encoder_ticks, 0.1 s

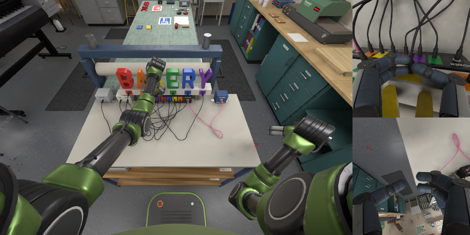R joints 43 7 135 -11 -104 -120, 422 -486 175, 49 11 -86, 11 98 19, 18, tips 0 -18 130, 12 17 130, -12 17 130. L joints -11 52 50 -28 -100 -90, 744 120 106, 3 -22 -98, 11 97 -21, 2, tips 0 9 125, 12 -10 130, -12 -10 131. Torso joints 585. Base. Head 0 55. Camera 104 -1 760, 57 0 -82, 0 -100 0
2536,2124,3579,1923,868,683,18,0,-18,130,12,17,130,-12,17,130,1928,2637,2619,1726,908,1022,2,0,9,125,12,-10,130,-12,-10,131,585,0,0,2048,2047,2674

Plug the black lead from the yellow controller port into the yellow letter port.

2535,2124,3578,1923,868,683,18,0,-18,129,12,18,130,-12,18,130,1929,2648,2603,1726,916,1027,0,0,-8,113,12,6,120,-12,8,119,585,0,0,2048,2048,2674
